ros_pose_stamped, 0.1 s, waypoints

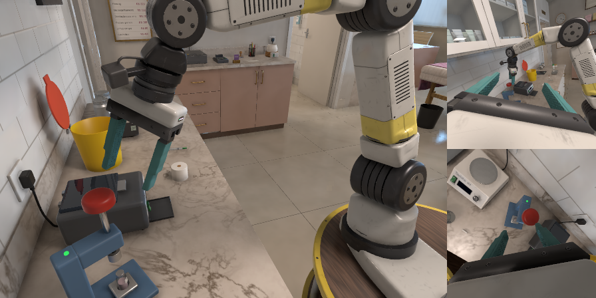R 649 -201 324, 38 -3 -92, 75 -57 33, 70. L 289 108 509, 56 -83 -7, -76 -48 -43, 110. Camera 613 219 583, -27 -83 -48, -95 31 0
right_pose: {position: {x: 0.6486, y: -0.2007, z: 0.3243}, orientation: {x: 0.870, y: 0.452, z: 0.165, w: 0.104}}
right_gripper: {position: 0.0703}
left_pose: {position: {x: 0.2888, y: 0.1084, z: 0.5094}, orientation: {x: 0.555, y: -0.476, z: 0.658, w: 0.179}}
left_gripper: {position: 0.1100}

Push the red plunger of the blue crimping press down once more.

right_pose: {position: {x: 0.5974, y: -0.1964, z: 0.3324}, orientation: {x: 0.871, y: 0.452, z: 0.163, w: 0.103}}
right_gripper: {position: 0.1100}
left_pose: {position: {x: 0.2888, y: 0.1083, z: 0.5094}, orientation: {x: 0.555, y: -0.476, z: 0.658, w: 0.179}}
